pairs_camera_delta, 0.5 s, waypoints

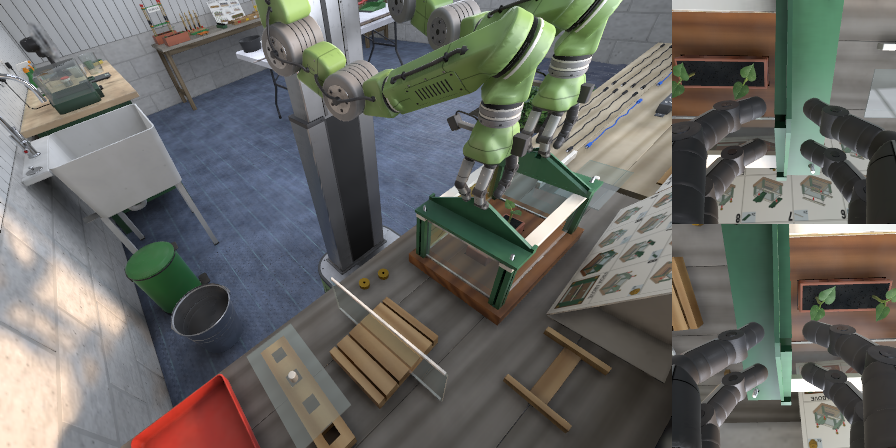R 280 -58 590, 16 71 68, 78 -51 35, 28, tips 18 -22 146, 18 22 146, -18 21 146, -18 -21 146. L 447 -171 668, 17 71 68, 78 -52 34, 27, tips 18 21 146, 18 -21 146, -18 -21 146, -18 22 146. Base. Camera 661, -17 -72 -68

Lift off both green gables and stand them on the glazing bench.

R: position x=+6 y=+24 z=+23 rotation rx=-0.4 ry=-0.2 rz=-0.5 grip=-4 thumb thumb_x=+0 thumb_y=+2 thumb_z=+1 index index_x=+0 index_y=-4 index_z=+1 middle middle_x=+0 middle_y=-4 middle_z=+1 ring ring_x=+0 ring_y=+4 ring_z=+1 | L: position x=+5 y=+25 z=+23 rotation rx=-0.1 ry=+0.1 rz=+0.0 grip=-4 thumb thumb_x=+0 thumb_y=-3 thumb_z=+0 index index_x=+0 index_y=+3 index_z=+0 middle middle_x=+0 middle_y=+3 middle_z=+0 ring ring_x=+0 ring_y=-3 ring_z=+0 | base forward=+0 left=+0 turn_left=+0.0
